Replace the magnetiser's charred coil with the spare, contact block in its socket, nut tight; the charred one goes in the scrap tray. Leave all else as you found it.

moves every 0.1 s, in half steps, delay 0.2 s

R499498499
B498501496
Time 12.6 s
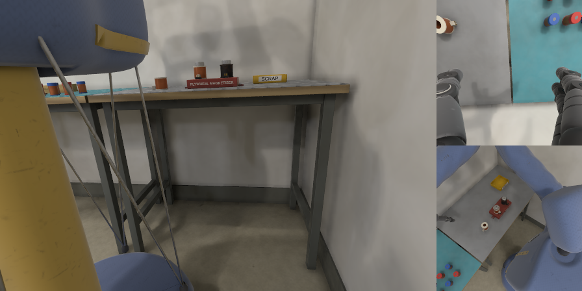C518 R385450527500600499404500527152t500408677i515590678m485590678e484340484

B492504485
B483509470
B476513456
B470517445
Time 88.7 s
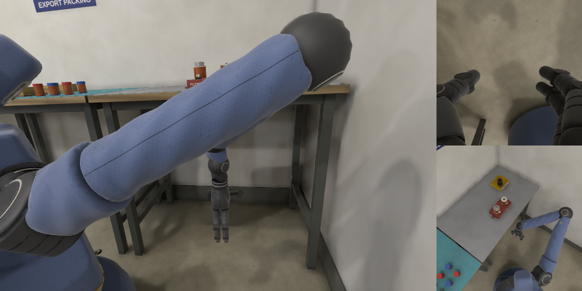C518 R495642428500600500493500400100t500438677i515560678m485560678e535493348

R498524534502530513500t500514500i500488500m500488500e543592489
R499534545503538517500i500488500m500488500e545604487
R499536551506542520500t500507500i500488500m500488500e531580490
R498544561511552521500t500508500i500490500m500490500
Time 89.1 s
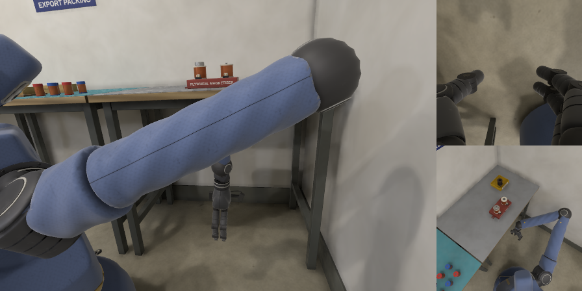C518 R495646433494600501479500402083t500448677i515553678m485553678e540502347

R496554575515564525500t500505500i500496500m500496500
R494564582521572528500t500502500i500498500m500497500
R494566585526574525500t500504499i500497499m500496499e524600471
R494564585530576520500t500512498i500490499m500490499e520596472
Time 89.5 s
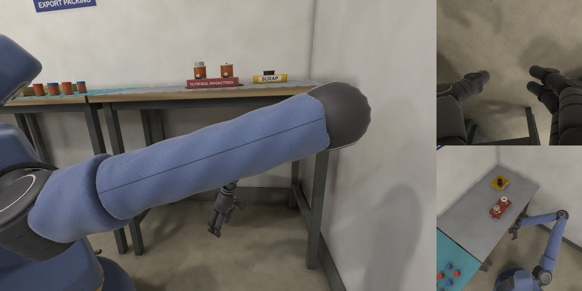C518 R494657448480597514440499420065t500456677i515543678m485543678e546519346

R493562584533576517500t500504500i500497500m500497500e516598482
R491562580534572513500t500498501i500501501m500502501
R491556574533566509500
R490548564530558503500
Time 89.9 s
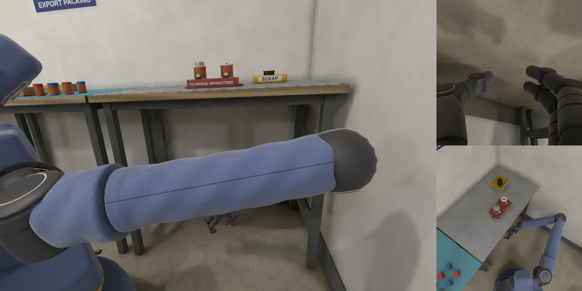C518 R492671467483588544407500464053t500462676i515538678m485537678e550539344

R491538554527548500500i500501500m500501500e501574537
R492532544523538499500
R493524534515530498500
R495512520511520497500
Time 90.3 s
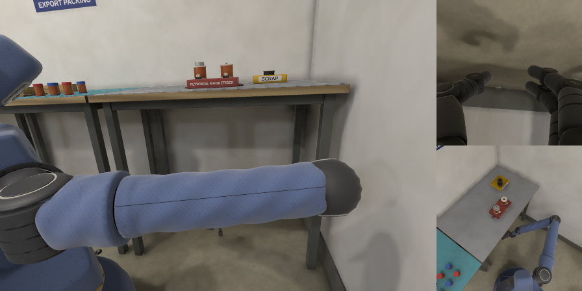C518 R491682481503578563400500504059t500459677i515540678m485540678e551557351

R497502509
R499498501
hold
hold
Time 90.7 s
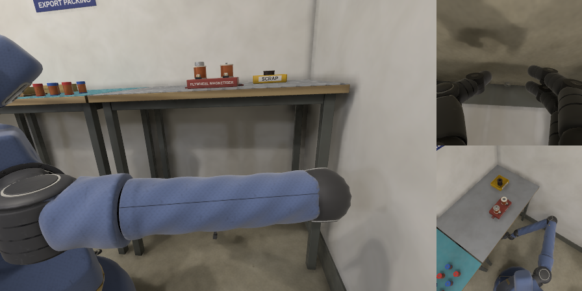C518 R491685485511574567401500516060t500459677i515541678m485540678e550564356

hold
hold
R500496503
hold
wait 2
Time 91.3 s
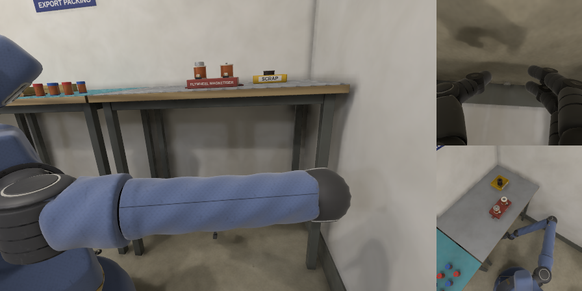C518 R491685485511573567401500516060t500459677i515541678m485540678e550565356

R504500523496500502500t500501500i500499500m500499500
R507504548490500502500t500507499i500495499m500495499
R511506568487500502500t500504500i500496500m500496500e485478587
R514508582485502502500t500505499i500495499m500495499
R516510597479502502500t500512497i500490498m500489498
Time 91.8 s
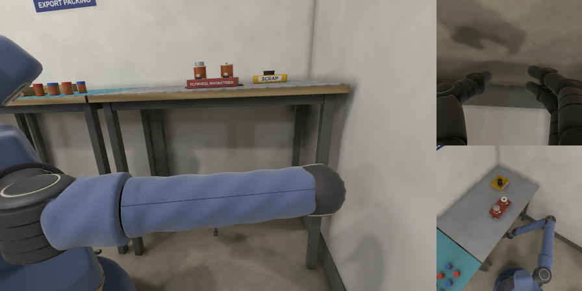C518 R491686490510576565401500516056t500460677i515539678m485539678e549563362

R518512610476500502500t500499500i500499500m500499500e461486630
R520510617476500502500t500496501e451486635
R518510615476502502500e444492634
R517512617477502504500e437500630
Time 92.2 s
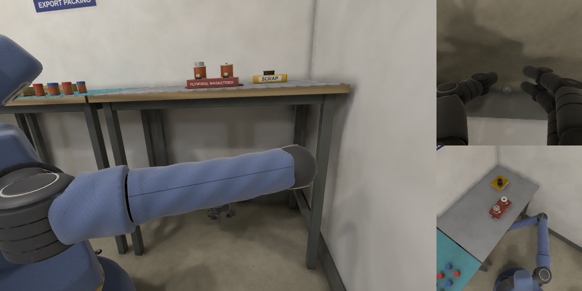C518 R495689511508584553401500516040t500469675i515532677m485531677e543559387

R518512613477500504500e428506624
R518512604479500502500
R515508596482500499500
R513508583484500499500
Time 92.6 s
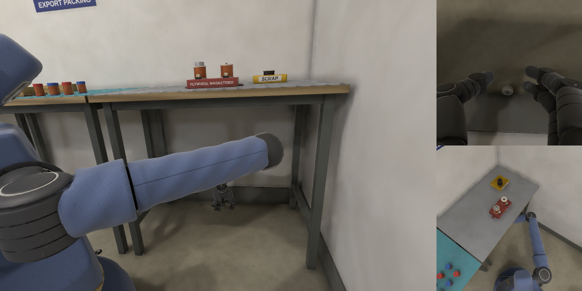C518 R499693536505593538401499516049t500463676i515535678m485535678e529558415

R512506572486502500500
R511506559489502500500
R506504549492500500500
R507500537496500499500
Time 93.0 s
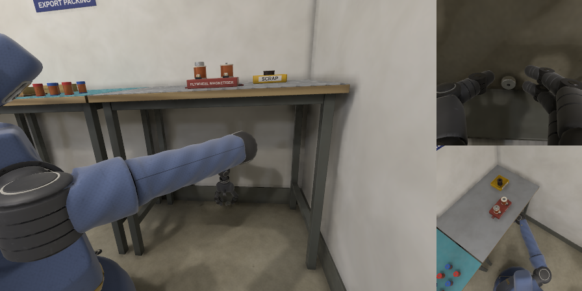C518 R503696554504597525401499516049t500463676i515535678m485535678e513562436

R504500525496500499500
R502500513
hold
hold
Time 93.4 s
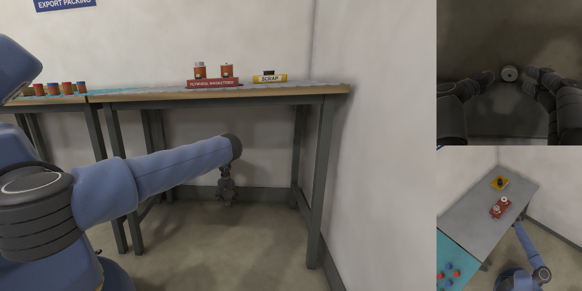C518 R504697563503598519401499516049t500463676i515535678m485535678e502566446

hold
R500504506499500499500t500501500i500499500m500499500
R503510511497500500500t500507499i500495499m500495499
R503516514494500500500t500502500i500499500m500498500
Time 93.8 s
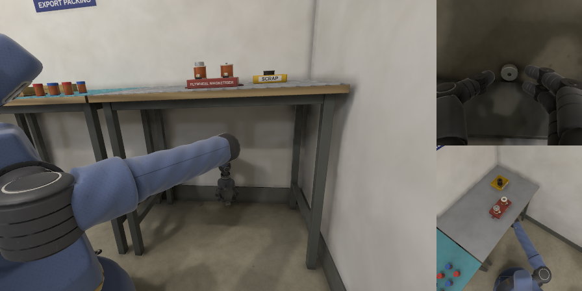C518 R504697563503598519401500516049t500463676i515535678m485535678e500567448

R503518514494500500500t500508498i500494499m500493499
R500518511t500498501i500501501m500501501
R502516507496500499500
R502514504
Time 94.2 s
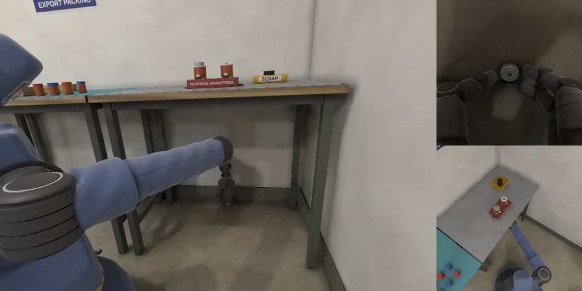C518 R505701566502599516401500516041t500468676i515532677m485531677e494571452

R499512504497500500500i500501500
R501510501
R499508501
R499504499
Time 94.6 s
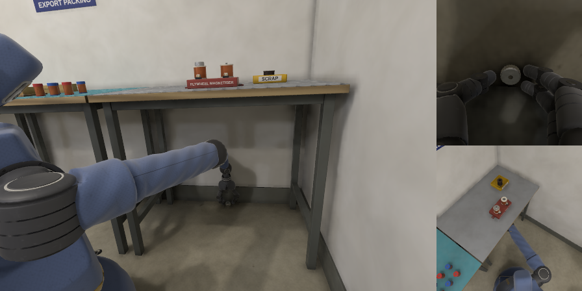C518 R505705567502599513401500516045t500466677i515533678m485533678e488575456

hold
hold
R500498500
Rt500505500i500496500m500495500
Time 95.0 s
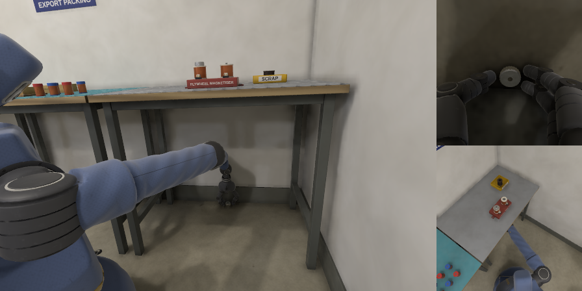C518 R505706567502599513401500516045t500466677i515533678m485533678e487576456

R500498500499500499500t500511500i500489500m500489500
R500500500t500503499i500498500m500497499
Rt500506498i500494499m500495498
Rt500509497i500493498m500494498
hold
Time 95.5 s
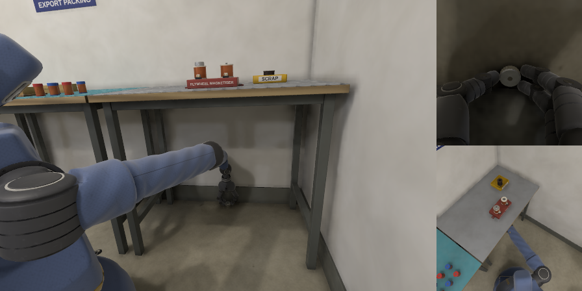C518 R505706568502599512401500516033t500472676i515529678m485527678e485577457

Rm500493499
Rm500492498
hold
R500498497
R500498494
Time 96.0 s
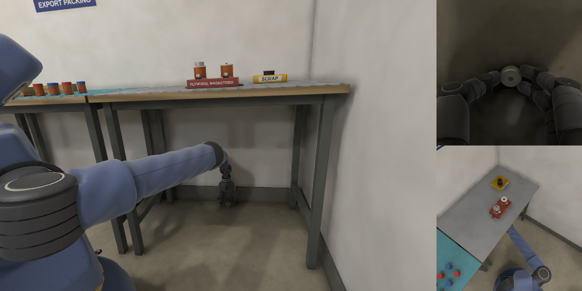C518 R505707567502599512401500516028t500475676i515526677m485526678e485577457

R498498490
R498498485
R496498477e524490486
R495498473
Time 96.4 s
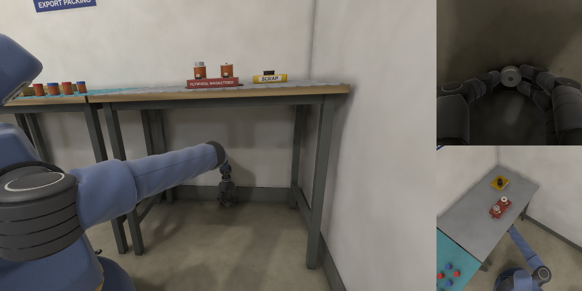C518 R505706566502599512401500516028t500475676i515525677m485525678e487576456

R495498476
R496498480
R498498485
hold
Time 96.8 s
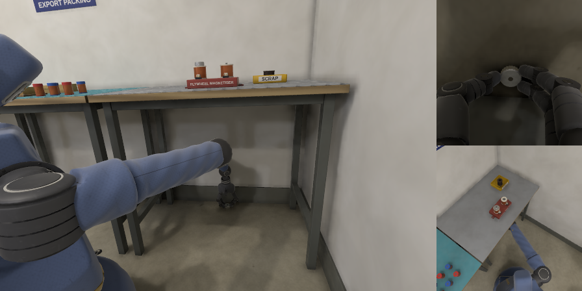C518 R504706561503599512401501516028t500475676i515525677m485525677e494573452

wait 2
Rt500503499i500498500m500496499
Rt500499500i500499500m500499500
Rt500499500i500502500m500502500
Rt500498500i500503500m500503500
Rt500497500i500505500m500504500
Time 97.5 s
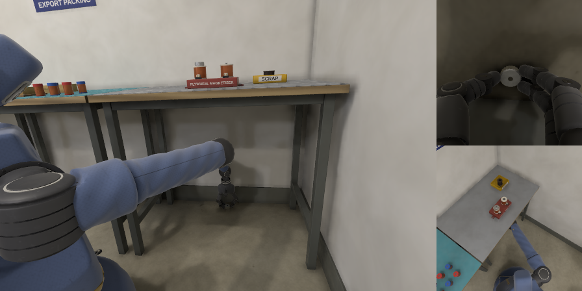C518 R504706560502599512401500516030t500473676i515525677m485526678e496572450

R499498499t500497500
Ri500504500
Ri500504501
R501498501496500502500i500504501
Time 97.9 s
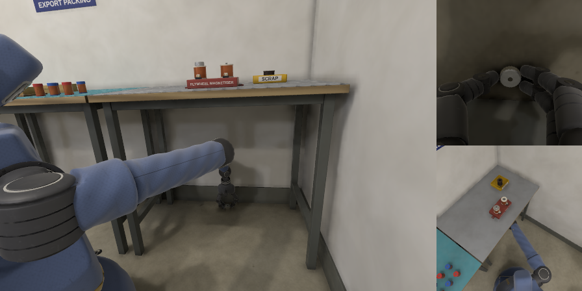C518 R504707560502599512401500516036t500470676i515528677m485530678e496572450

R500500503487500502500
R499502504485500502500
R499500504485500502500
R500498503489502500500i500503501
